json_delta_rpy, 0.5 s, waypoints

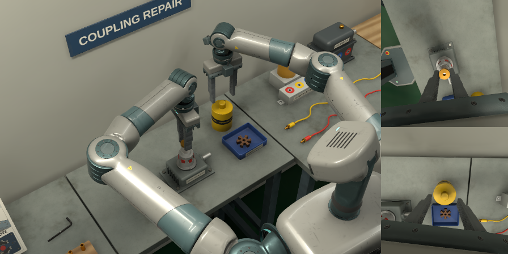R 773 -104 154, 0 -1 -100, 0 -100 1, 70. L 629 119 162, 0 0 -100, 100 0 0, 29. Base. Camera -372 579 1394, 62 -30 -72, -46 -89 -3

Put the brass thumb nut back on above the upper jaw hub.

{"left": {"position": {"x": 0.3, "y": -1.0, "z": -12.0}, "rotation": {"roll": 0.0, "pitch": 0.1, "yaw": 1.5}, "grip": 0.00}, "base": {"forward": 0.1, "left": 0.0, "turn_left": 0.0}}
